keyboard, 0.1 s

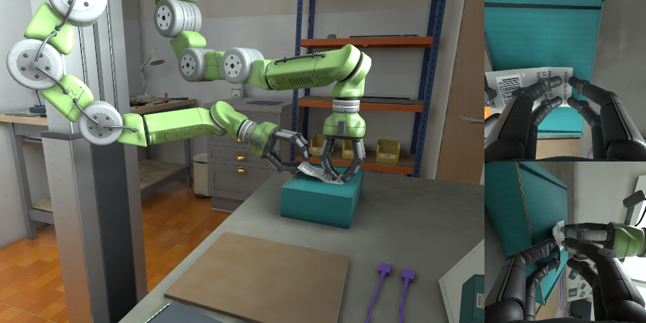R 158 225 842, 86 34 -39, 31 -94 -14, 13, tips 18 -19 147, 18 10 146, -18 10 146, -18 -19 147. L 242 251 803, 1 100 -1, 91 -1 -42, 8, tips 18 12 147, 18 -13 146, -18 -12 146, -18 11 146. Base. Camera 1189, 0 27 96, 100 -1 0

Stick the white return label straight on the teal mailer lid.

R> a1 x2 L> z6 thumb -1 1 1
